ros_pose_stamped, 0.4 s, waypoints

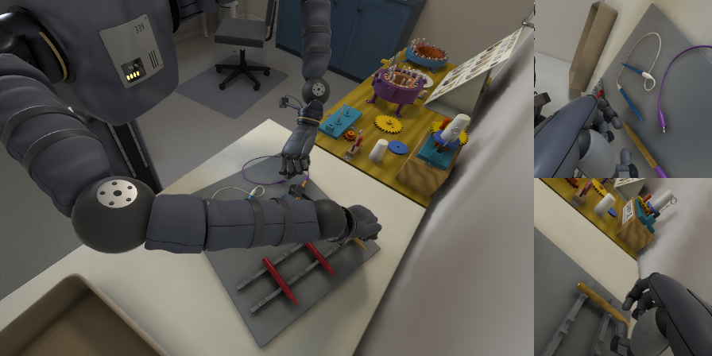R 697 -16 51, 22 7 -97, 45 88 16, 7, tips 17 31 106, 18 63 107, 6 44 74, -10 40 66, -21 39 60. L 511 87 69, 37 -12 -92, 27 96 -1, 17, tips 17 -24 106, 17 -69 107, 6 -43 74, -10 -40 66, -21 -39 59. Base. Camera 607 -390 603, -24 60 -76, 89 44 7
right_pose: {position: {x: 0.6965, y: -0.0163, z: 0.0510}, orientation: {x: 0.241, y: 0.964, z: 0.058, w: 0.099}}
right_gripper: {position: 0.0072}
right_thumb: {thumb_x: 0.0171, thumb_y: 0.0312, thumb_z: 0.1059}
right_index: {index_x: 0.0182, index_y: 0.0631, index_z: 0.1073}
right_middle: {middle_x: 0.0058, middle_y: 0.0439, middle_z: 0.0743}
right_ring: {ring_x: -0.0102, ring_y: 0.0402, ring_z: 0.0658}
right_little: {little_x: -0.0210, little_y: 0.0390, little_z: 0.0598}
left_pose: {position: {x: 0.5112, y: 0.0874, z: 0.0688}, orientation: {x: 0.135, y: 0.971, z: -0.034, w: 0.195}}
left_gripper: {position: 0.0168}
left_thumb: {thumb_x: 0.0168, thumb_y: -0.0244, thumb_z: 0.1065}
left_index: {index_x: 0.0172, index_y: -0.0693, index_z: 0.1074}
left_middle: {middle_x: 0.0063, middle_y: -0.0432, middle_z: 0.0740}
left_ring: {ring_x: -0.0097, ring_y: -0.0404, ring_z: 0.0659}
left_little: {little_x: -0.0215, little_y: -0.0391, little_z: 0.0595}
base: {forward: 0.0000, left: 0.0000, turn_left: 0.000}

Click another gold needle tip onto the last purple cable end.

right_pose: {position: {x: 0.6965, y: -0.0161, z: 0.0511}, orientation: {x: 0.241, y: 0.964, z: 0.059, w: 0.099}}
right_gripper: {position: 0.0074}
right_thumb: {thumb_x: 0.0171, thumb_y: 0.0319, thumb_z: 0.1061}
right_index: {index_x: 0.0182, index_y: 0.0629, index_z: 0.1072}
right_middle: {middle_x: 0.0057, middle_y: 0.0440, middle_z: 0.0745}
right_ring: {ring_x: -0.0104, ring_y: 0.0403, ring_z: 0.0650}
right_little: {little_x: -0.0206, little_y: 0.0391, little_z: 0.0599}
left_pose: {position: {x: 0.5048, y: 0.0810, z: 0.0643}, orientation: {x: 0.278, y: 0.944, z: -0.006, w: 0.179}}
left_gripper: {position: 0.0167}
left_thumb: {thumb_x: 0.0174, thumb_y: -0.0239, thumb_z: 0.1065}
left_index: {index_x: 0.0172, index_y: -0.0694, index_z: 0.1075}
left_middle: {middle_x: 0.0064, middle_y: -0.0437, middle_z: 0.0731}
left_ring: {ring_x: -0.0097, ring_y: -0.0404, ring_z: 0.0660}
left_little: {little_x: -0.0210, little_y: -0.0389, little_z: 0.0596}
